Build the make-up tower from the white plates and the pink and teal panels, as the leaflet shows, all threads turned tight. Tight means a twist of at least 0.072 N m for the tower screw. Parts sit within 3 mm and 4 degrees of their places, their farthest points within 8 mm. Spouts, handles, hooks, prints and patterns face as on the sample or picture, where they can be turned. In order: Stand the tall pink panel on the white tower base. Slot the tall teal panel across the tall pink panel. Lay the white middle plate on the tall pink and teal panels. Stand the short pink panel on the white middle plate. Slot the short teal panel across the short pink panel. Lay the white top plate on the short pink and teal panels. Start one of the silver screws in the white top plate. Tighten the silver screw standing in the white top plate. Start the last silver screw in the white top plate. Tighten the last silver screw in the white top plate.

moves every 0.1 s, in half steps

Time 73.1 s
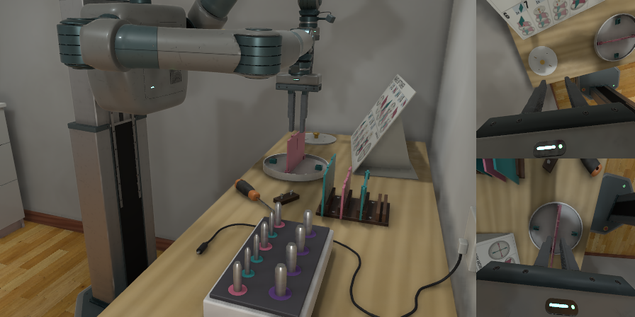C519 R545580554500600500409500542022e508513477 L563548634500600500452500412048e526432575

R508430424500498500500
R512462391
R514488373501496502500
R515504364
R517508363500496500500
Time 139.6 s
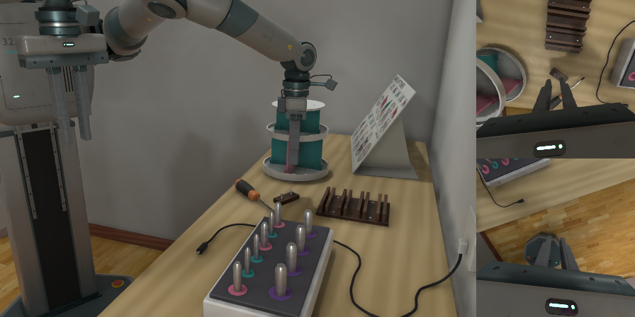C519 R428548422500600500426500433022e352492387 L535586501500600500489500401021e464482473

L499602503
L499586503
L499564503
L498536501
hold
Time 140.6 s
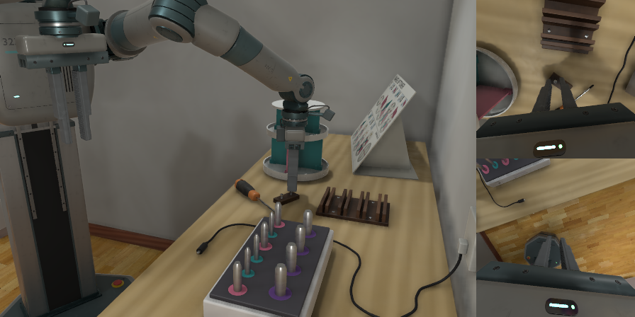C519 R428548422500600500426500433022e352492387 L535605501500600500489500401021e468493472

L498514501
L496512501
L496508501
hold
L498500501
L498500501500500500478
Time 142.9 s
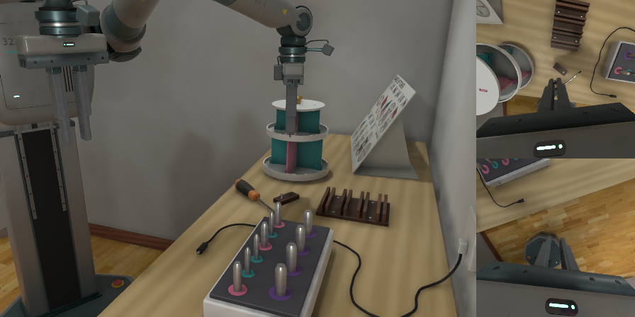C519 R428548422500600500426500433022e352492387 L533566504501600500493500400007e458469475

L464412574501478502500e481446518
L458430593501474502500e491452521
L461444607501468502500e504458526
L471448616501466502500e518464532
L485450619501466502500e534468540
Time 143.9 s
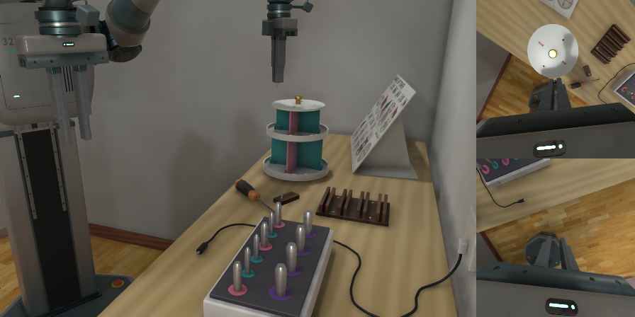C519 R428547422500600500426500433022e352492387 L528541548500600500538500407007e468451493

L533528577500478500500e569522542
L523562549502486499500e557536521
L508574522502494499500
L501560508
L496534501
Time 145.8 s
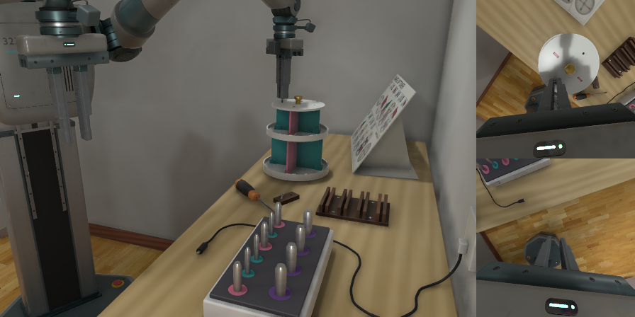C519 R429548422500600500426500433022e352492387 L533555559500600500547500412007e481458499

L498510501
L498510501
L496508501
hold
L496502501
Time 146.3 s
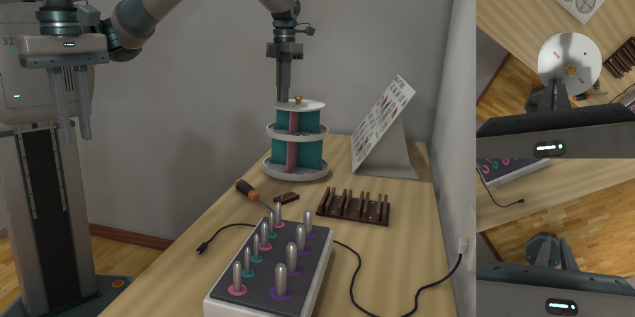C519 R429548422500600500426500433022e352492387 L533557559500600500547500412007e482460499

hold
hold
L498498501500544500500e495484510
L498498501500590500500
L498498501500624500500e492452535
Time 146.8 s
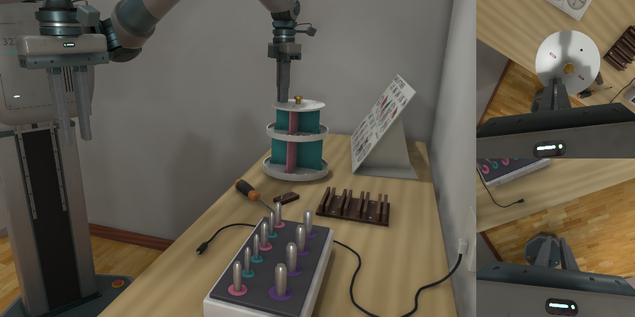C519 R428548422500600500426500433022e352492387 L533557559500600500527500404007e482457501

L498500501502634499500
L498500501502636499500e492444546
L498500501499636498500
L498500501500634500500
L498500501500634500500e494448562
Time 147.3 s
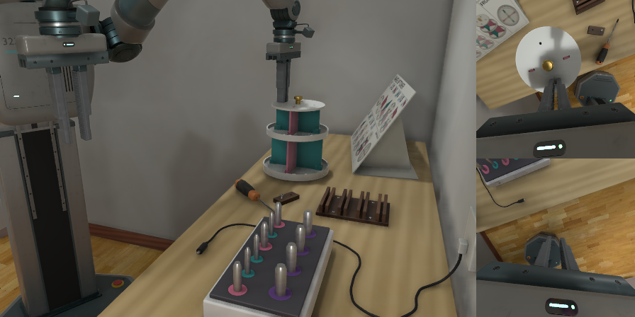C519 R428548422500600500426500433022e352492387 L533557559500600500433500426007e480445512

L497500499500636500500
L497500499499636498500
L497500499497636499500e495452579
L498500501498634501500
L498500501498634501500e499460588
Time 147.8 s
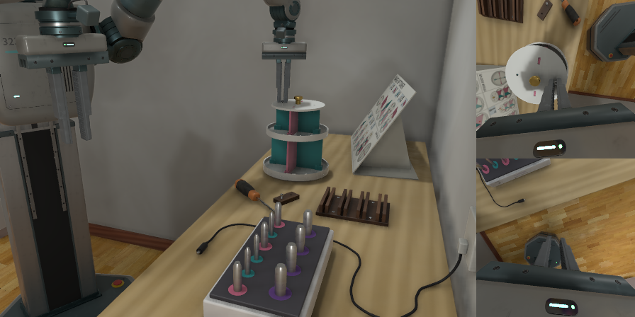C519 R428547422500600500426500433022e352492387 L533557559500600501400500508007e478434527

L498500501500634500500
L497500499499636498500
L497500499499636498500
L497500499497636499500e503480593
L497500499498634501500
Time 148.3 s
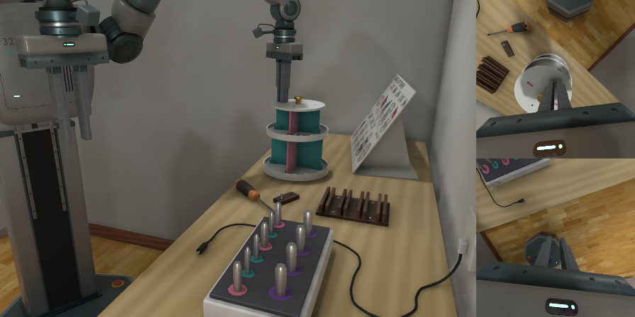C519 R428547422500600500426500433022e352492387 L533557559500600501463499593007e477427545

L497500499498634501500
L497500499498634501500e507498592
L497500499498634501500
L496500500498634501500
L496500500498634501500
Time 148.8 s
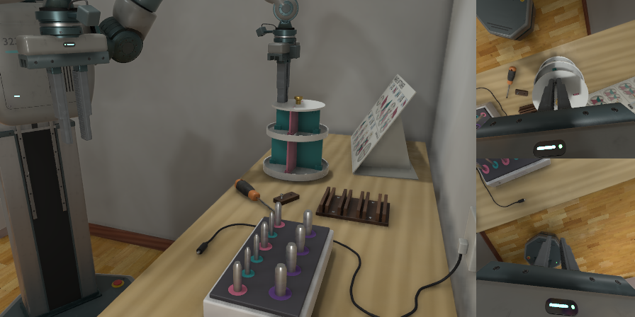C519 R429548422500600500426500433022e352492387 L533557559500600501560499580007e477426564

L496500500498634501500
L496500500498634501500e509516576
L496500500498632501500e508514550
L497500499498630501500e507510525
L496500500498628501500e507508512
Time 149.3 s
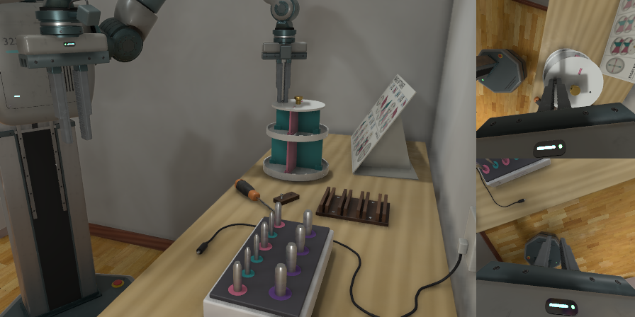C519 R429547422500600500426500433022e352492387 L533557559500600501600500493007e478428578

L496500500500626500500e506506504
L496500500500628500500e506506504
L496500501500628500500e506504500
L496500501498628501500e508508514
L496500501498628501500
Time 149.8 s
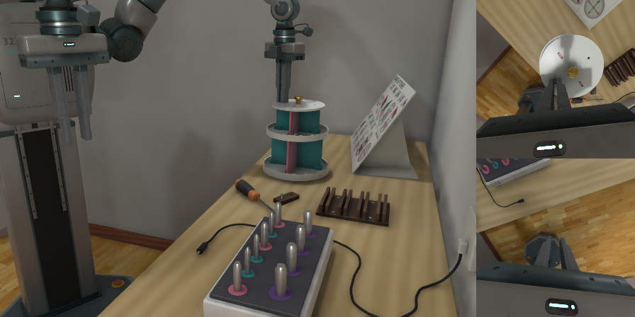C519 R429547422500600500426500433022e352492387 L533557559500600501559500419007e478428580

L496500500498630501500
L496500500500606500500
L496500501497564499500e508518533
hold
L496500500
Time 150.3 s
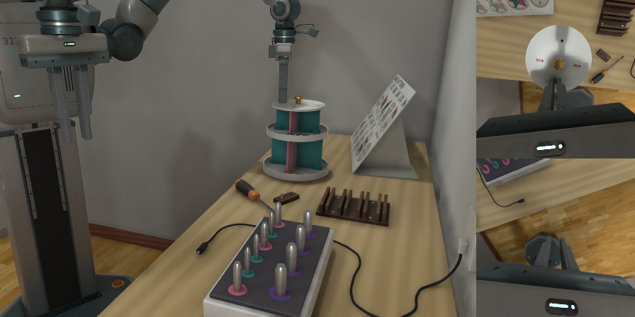C519 R429547422500600500426500433022e352492387 L534557559500600500486500401007e479431590

L496500500500498500500
hold
L496500501500498500510
hold
L497496503
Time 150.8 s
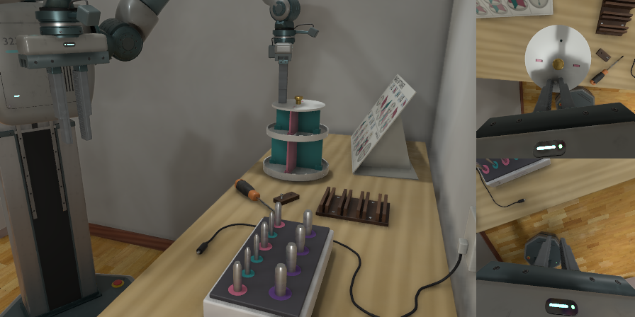C519 R429548422500600500426500433022e352492387 L534557559501600500486500401017e479431589

L497494503500470500500e498488460
L497494503500424500500e494476423
L497496503500384500500
L497496499500366500500
L498496501500362500500
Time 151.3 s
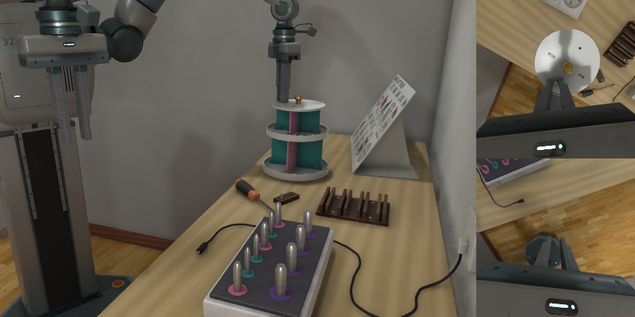C519 R428547422500600500426500433022e352492387 L533557559500600500531500405017e477427576

L499498503500362500500
L499498503500360500500
L496498501500360500500e499500402
L496496500499362498500
L496496500499362498500
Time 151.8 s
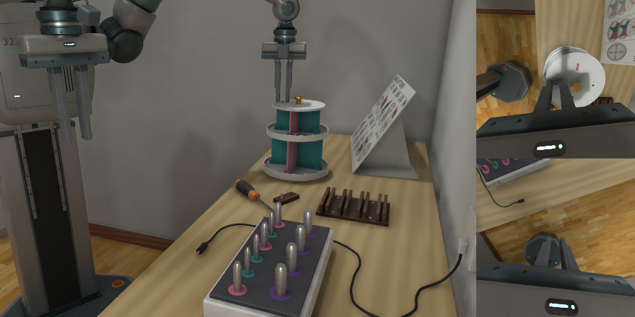C519 R429547422500600500426500433022e352492387 L534557560500600500598500480017e477426556

L498496501499362498500
L498498501500362500500
L498498501500362500500
L498498501500362500500
L498496501500362500500
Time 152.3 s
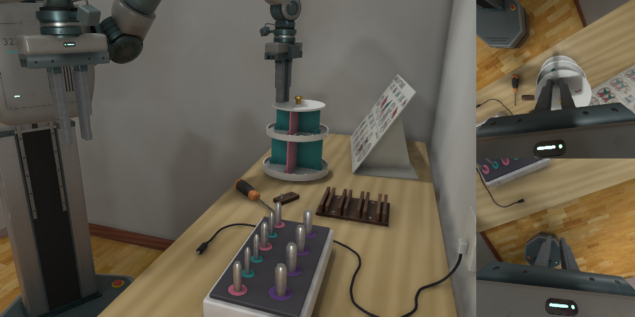C519 R429548422500600500426500433022e352492387 L533557560500600500559500581017e477430536

L498496501500362500500
L498498501499362498500
L498498501499360498500
L498498501500360500500
L498498501500362500500e509562422
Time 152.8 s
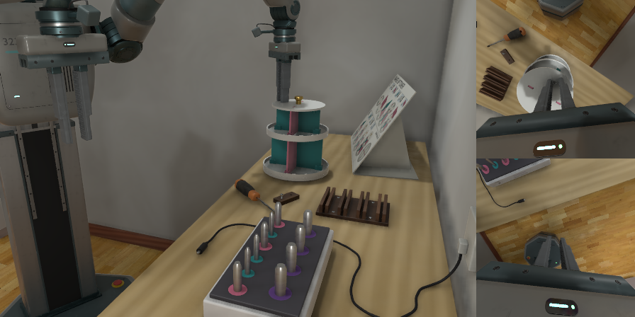C519 R429547422500600500426500433022e352492387 L533557560500600500459500591017e479440517

L498498501500362500500
L496498501500362500500
L496498501500360500500e510564441
L496498501500360500500
L498498501500360500500
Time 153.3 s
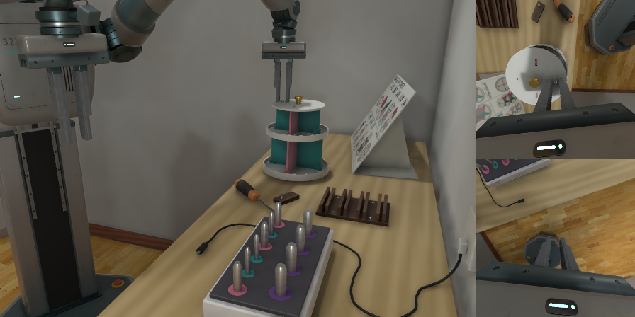C519 R429547422500600500426500433022e352492387 L533557560500600500401500510017e481453504

L498498501500362500500e510560458
L498498501500362500500
L496498501500362500500
L496498501500360500500e508554471
L498498501500360500500
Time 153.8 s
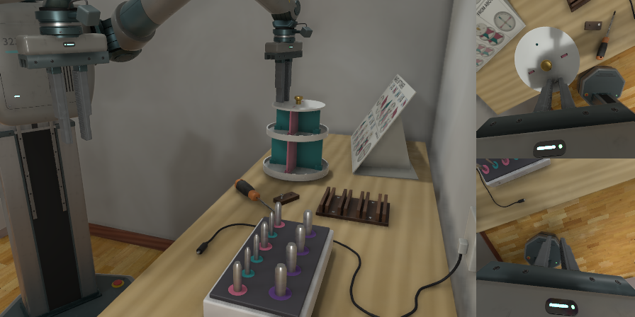C519 R429548422500600500426500433022e352492387 L533557560500600501441501419017e483465496

L498496501497390499500
L498498501499436498500
hold
L496498501500494500482
hold
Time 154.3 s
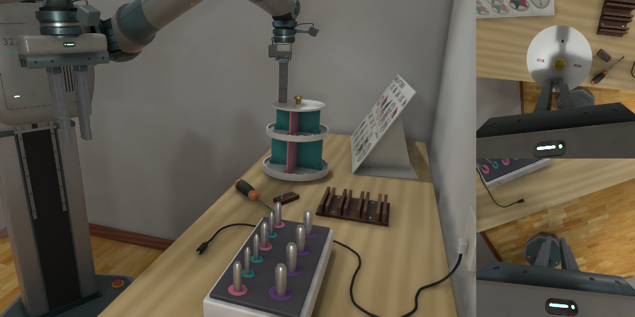C519 R429548422500600500426500433022e352492387 L534557559501600500486501401017e484470494

hold
hold
hold
L498498501500530500500
L498498501500574500500
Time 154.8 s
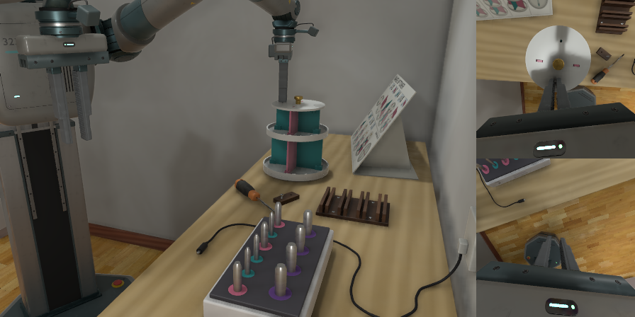C519 R428548422500600500426500433022e352492387 L534557559500600500478500402007e484470494

L496498501500614500500e494462517
L496498501500634500500
L496498501500638500500e491448527
L498498501502640499500
L498498501502640499500e490448531
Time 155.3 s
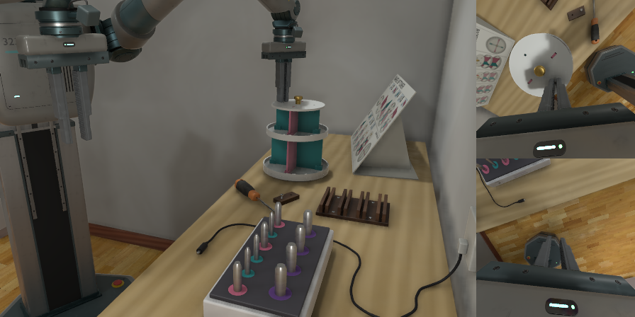C519 R428548422500600500426500433022e352492387 L533557560500600500411500455007e482460499

L498498501500640500500
L498498501500638500500
L498498501500638500500e492446546
L498498501500640500500
L497498499500640500500
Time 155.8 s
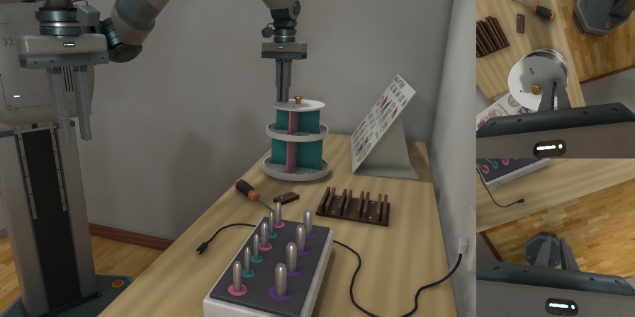C519 R428548422500600500426500433022e352492387 L533557560500600500422500563007e480448509

L497498499500640500500e492444563
L497498499500640500500
L498498501500640500500
L498498501500640500500
L498498501500638500500
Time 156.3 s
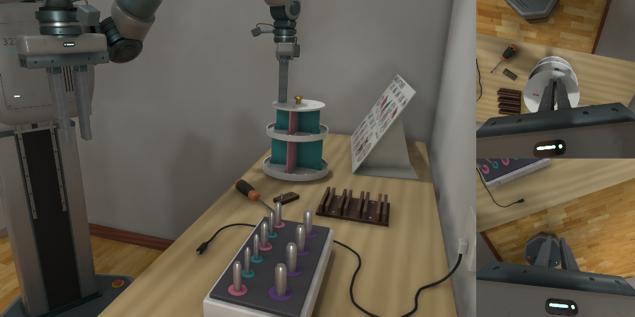C519 R428547422500600500426500433022e352492387 L533557560500600501516499599007e478436524

L497498499498638501500
L497498499498638501500
L497498499498640501500
L496498501500640500500
L496498500500638500500
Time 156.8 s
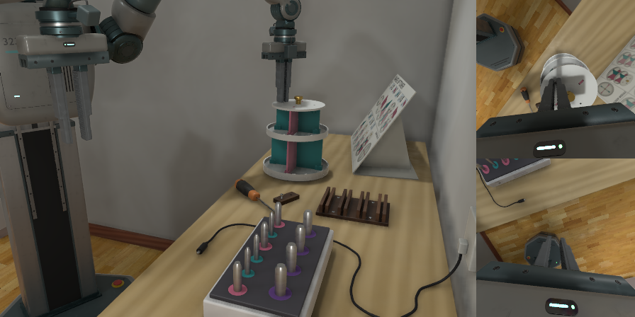C519 R429547422500600500426500433022e352492387 L533557560500600501589500545007e477428543

L496498500498638501500
L497498499498638501500
L497498499498638501500
L497498499498638501500
L497498499500638500500
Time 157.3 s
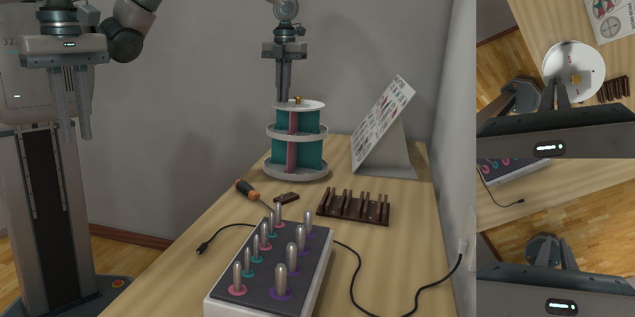C519 R429547422500600500426500433022e352492387 L533557560500600500578500437007e477425563

L497500499500640500500
L497500499500640500500
L496498500498638501500
L498498501498608501500
L496498501498564501500
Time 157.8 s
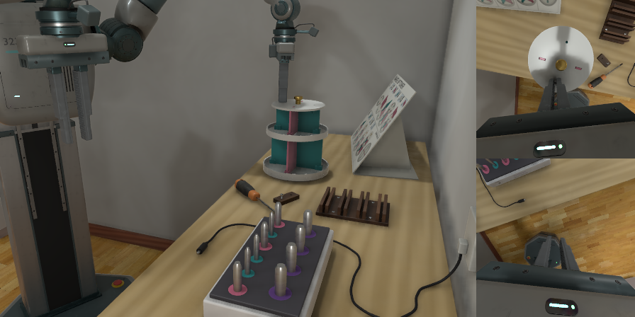C519 R429548422500600500426500433022e352492387 L534557560500600501498501400007e478429582

hold
hold
hold
L497498499499500498510
hold
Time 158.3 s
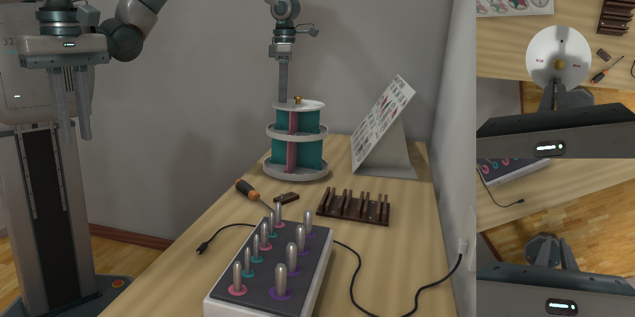C519 R429548422500600500426500433022e352492387 L534557560500600500487501401007e478429584

hold
hold
hold
L496500501
hold
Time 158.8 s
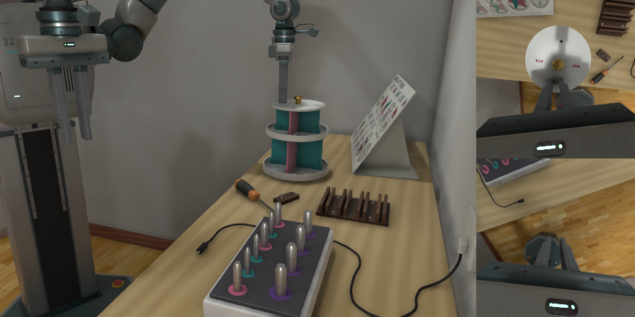C519 R429548422500600500426500433022e352492387 L534557559501600500487500401017e478429584

L496498501500470500500
L496496501500426500500
L496496501500386500500
L497496499500366500500
L498498501500362500500
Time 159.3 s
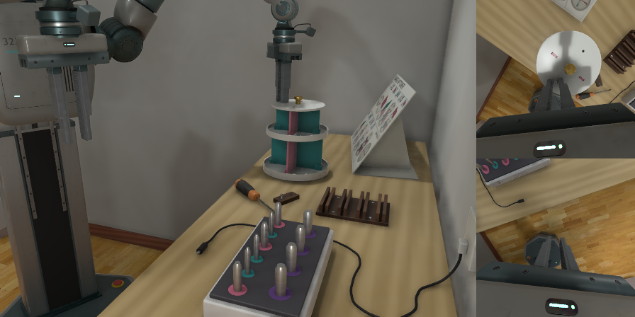C519 R429548422500600500426500433022e352492387 L533557559500600500550500414017e477427574

L498498501500360500500
L498498501500362500500
L498496501500362500500
L498496501500362500500
L498496501499360498500
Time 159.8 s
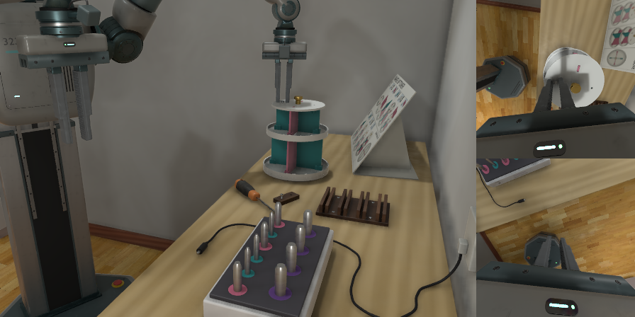C519 R429548422500600500426500433022e352492387 L533557560500600500600500500017e477426555

L496498501499360498500
L496498501500362500500e502524399
L498498501500362500500
L498498501500362500500
L497498499500362500500
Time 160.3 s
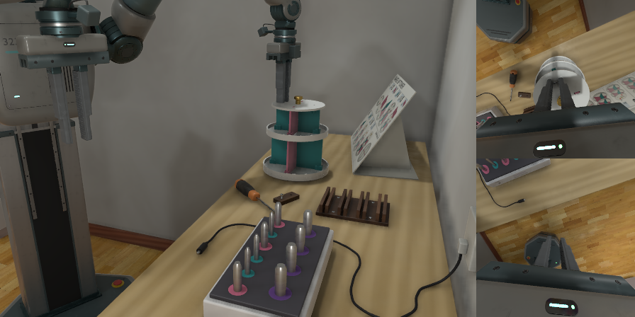C519 R429548422500600500426500433022e352492387 L533557560500600500550500587017e477431535

L498496501500362500500
L498496501500362500500
L498496501500362500500
L498498501500362500500e508558420
L498498501502362499500
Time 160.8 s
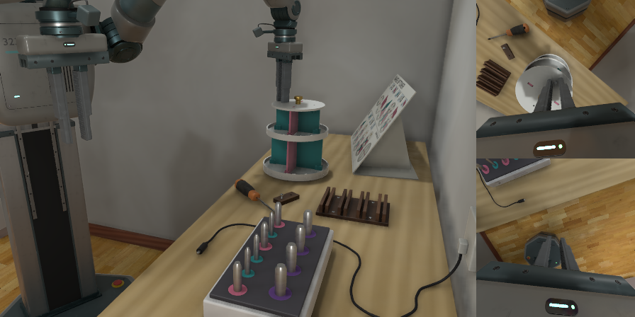C519 R429548422500600500426500433022e352492387 L534557560500600500450500587017e479441516

L496498501502360499500e509560433
L496498501500360500500
L496498501499360498500
L496498501500362500500
L498498501500362500500e508562454
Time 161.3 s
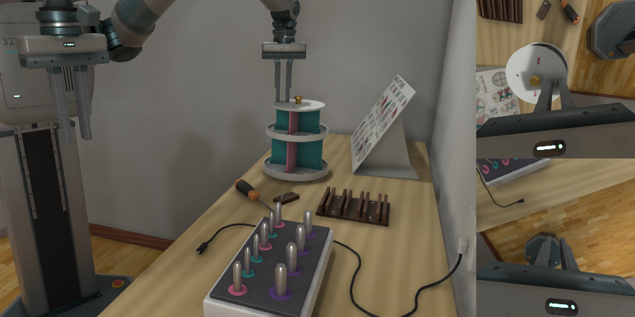C519 R429548422500600500426500433022e352492387 L533557560500600500400500500017e481454503

L498498501500362500500
L498498501500360500500
L496498501500360500500e510556469
L498498501498360501500
L498498501497362499500
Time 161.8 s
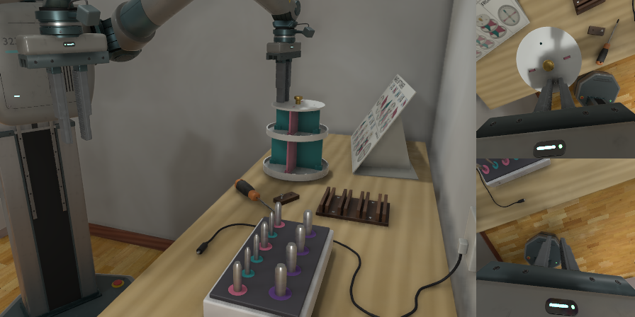C519 R429547422500600500426500433022e352492387 L534557559500600500450500413017e483466496

L496498501500390500500
L497498499500434500500
hold
L498498501500494500483
hold
